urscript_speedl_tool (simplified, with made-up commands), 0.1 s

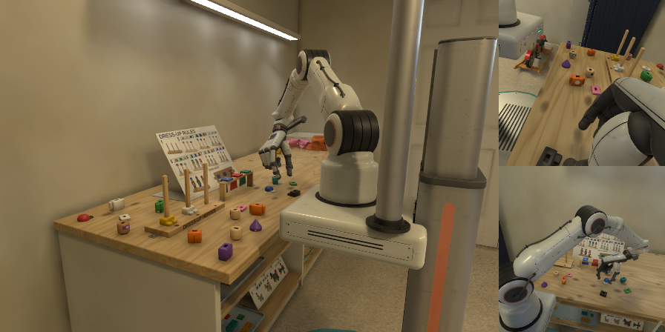R 144 323 1319, 26 93 -27, -68 -3 -74, 33, tips 22 29 176, 22 105 178, 9 62 105, -14 57 94, -30 56 85. Base. Camera 415, 0 21 98, 100 0 0

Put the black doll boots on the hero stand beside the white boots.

speedl(in_tool([0.011, -0.056, 0.106, 0.10, -0.12, 0.02]), a=5)
rq_move(194)
set_thumb([0.000, 0.000, 0.000])
set_index([0.000, 0.000, 0.000])
set_middle([0.000, 0.000, 0.000])
set_ring([0.000, 0.000, 0.000])
set_little([0.000, 0.000, 0.000])
set_base([0.000, 0.000, 0.00])
